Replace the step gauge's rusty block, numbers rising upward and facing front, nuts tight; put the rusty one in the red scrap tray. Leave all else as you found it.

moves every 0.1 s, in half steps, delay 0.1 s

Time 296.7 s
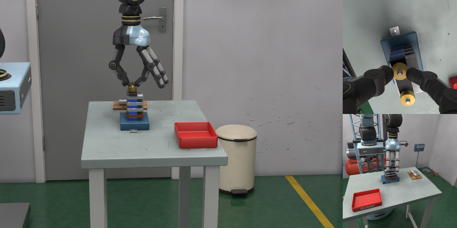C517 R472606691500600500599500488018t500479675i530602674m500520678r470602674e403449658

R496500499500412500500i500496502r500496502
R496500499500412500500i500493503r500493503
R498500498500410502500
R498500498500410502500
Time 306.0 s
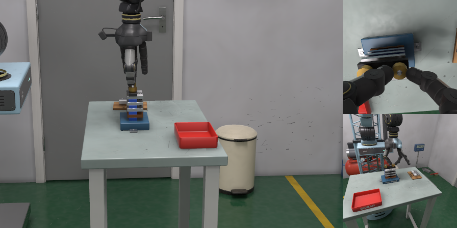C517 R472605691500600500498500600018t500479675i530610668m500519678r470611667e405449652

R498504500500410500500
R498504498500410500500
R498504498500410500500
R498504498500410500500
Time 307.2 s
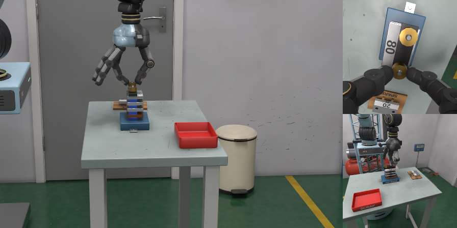C517 R472605691500600500404501472017t500478675i530610668m500519678r470611667e411451641

R500500500500500500500
hold
hold
Rt500504499
hold
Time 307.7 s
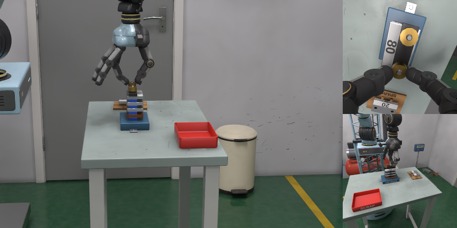C517 R472605691500600500404501472017t500478675i530610668m500519678r470611667e410451640

R500500500500500500500
hold
hold
hold
R500500500
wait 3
R500506500500504500500m500496499
R500508498500510502500t500501500m500499500
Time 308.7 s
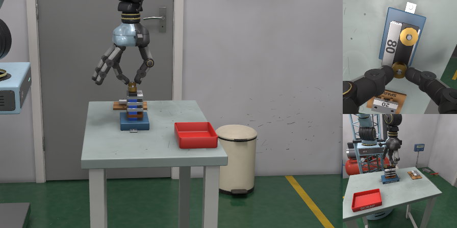C517 R472604691501600500404501472015t500479675i530610668m500518677r470611667e410451640

R500508498500522502500t500499500m500501500
R500508498500536500500
R498504500500562500500t500499500m500501500
R498502500500584500500t500499500
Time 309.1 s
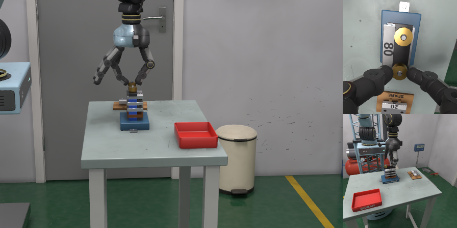C517 R472605691500600500400500492020t500477676i530610668m500520678r470611667e410451641

R500500500500592500500t500497500m500502500
R500500500500592500500t500493500i500505497m500506500r500504497
R500500500500590500500t500493500i500509493m500508500r500509494
R500500500500590500500i500511492r500511492
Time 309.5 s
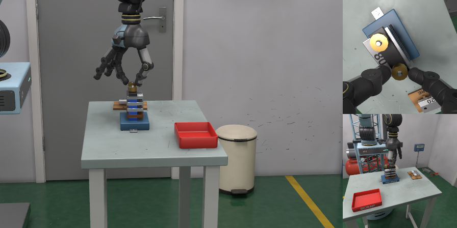C517 R472605691500600500417500555027t500473676i530613666m500524678r470612666e408450646

R500500500500590500500t500498500i500509493m500503500r500509493
R500500500500590500500i500506495r500505495
R500500500500590500500m500499500r500503497
R500500500500590500500i500501499r500502498
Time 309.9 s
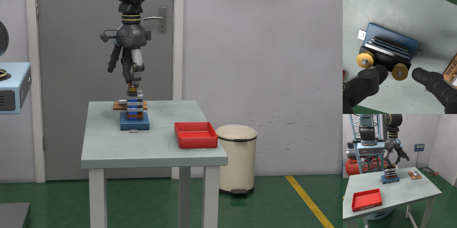C517 R472605691500600500468500595036t500470676i530623659m500528678r470623659e407450650

R500500500500590500500i500504497
R500500500500590500500
R500500500500590500500i500502498
R500500500500590498500i500501499
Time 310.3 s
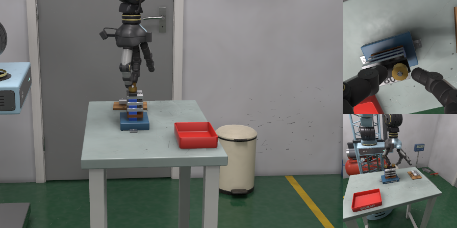C517 R472605691500600500534500594035t500470676i530624657m500528678r470624657e406449653

R500500500500590498500
R498498500500590500500
R500498500502590500500
R500500500502590500500
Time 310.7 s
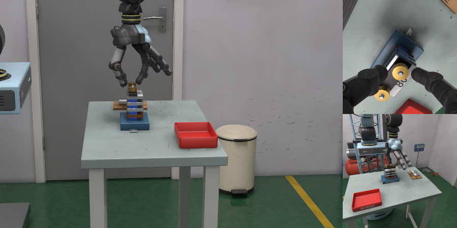C517 R472605691500600500585500553035t500470676i530625657m500528678r470624657e404449655

R500500498500590500500
R500500500500590500500
R500500500500590500500
R500500500500590500500
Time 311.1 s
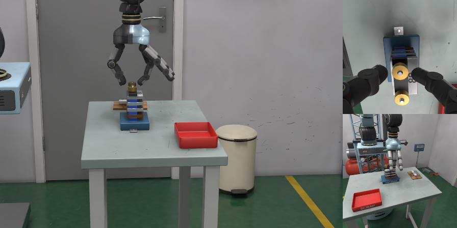C517 R472605691500600500599500490035t500470676i530625657m500528678r470624657e403449658

R500500500500590500500
R500500500500590500500
R500500500500590500500
R500502500500590500500
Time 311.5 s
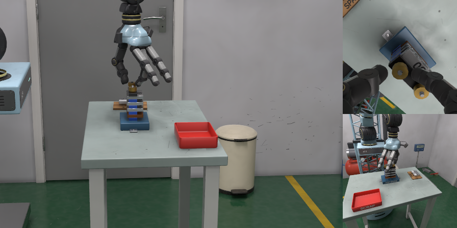C517 R472605691500600500572500430035t500470676i530625657m500528678r470624657e402449660

R500502500500590500500
R500500500500590500500
R500498500500590500500
R500500500500590500500
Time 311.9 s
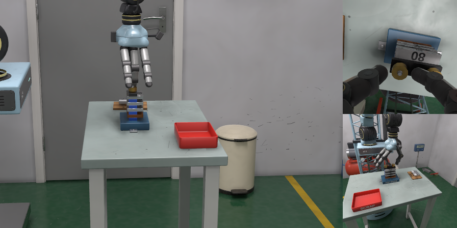C517 R472605691500600500514500401035t500470676i530625657m500528678r470624657e401449662

R500500500500590500500
R500502500500590500500
R500502500500590500500
R500502500500588500500
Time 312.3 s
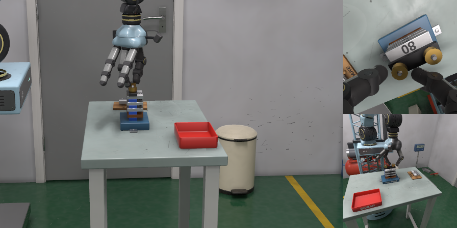C517 R472606691500600500450500414035t500470676i530625657m500528678r470624657e400449665

R500500500500582500500
R498500500500554500500
hold
hold
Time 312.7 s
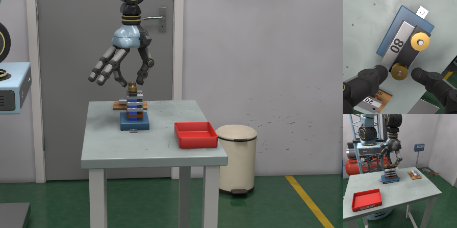C517 R472606691500600500415500447035t500470676i530625657m500528678r470624657e399449667

hold
Rt500503500m500497500
R500500498500498500500t500507500m500494500
R500500498500496500500t500510500m500491500
R500500500500496500500t500501500m500498500
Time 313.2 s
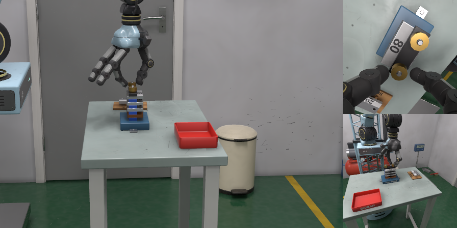C517 R472606691500600500416500446028t500473676i530625657m500524678r470624657e399449667

R500500500500494500500t500504499i500497503m500494498r500498502
R500500500500490500500t500507497i500493506m500489496r500494505
R500500500500480500500t500510496m500486494r500493506
R500498500500468500500i500492506m500487496r500492506
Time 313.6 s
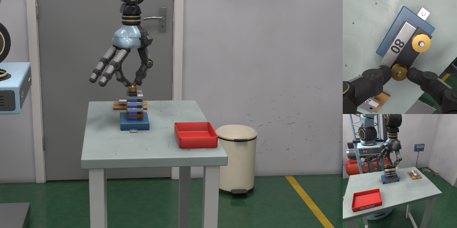C517 R472606691500600500419500441020t500476675i530621660m500520677r470621660e399449667

R500498500500444500500t500510497i500492506m500486495r500492506
R500498500500422500500i500492506r500492506
R500498500500412500500i500492505r500492505
R500498500500410500500i500492505r500492505
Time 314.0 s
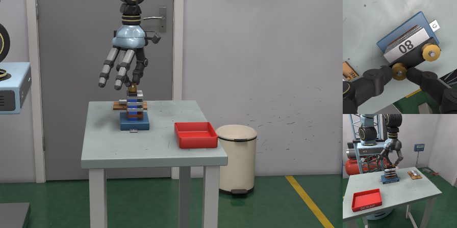C517 R472606691500600500453500412019t500477675i530612667m500519677r470612667e400449666

R500498500500410500500i500492505r500492505
R500498500500410500500i500492505r500492505
R500498500500410500500t500508497i500492504r500492505
R500498500500410500500r500493504
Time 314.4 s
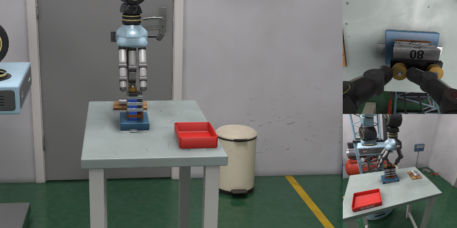C517 R472605691500600500517500401018t500478675i530603673m500520677r470602673e401449663

R500498500500410500500
R498500500500410500500i500496502
R498500500500410500500
R498500502500410500500
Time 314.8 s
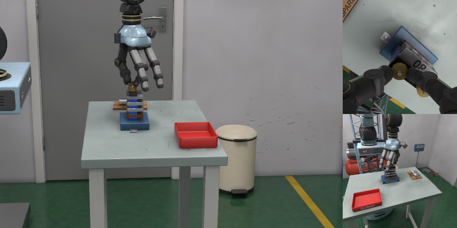C517 R472605691500600500574500433018t500478675i530597675m500520677r470597676e402449661

R498500500500410500500
R498500500500410500500
R498500500500410500500
R498500500500410500500
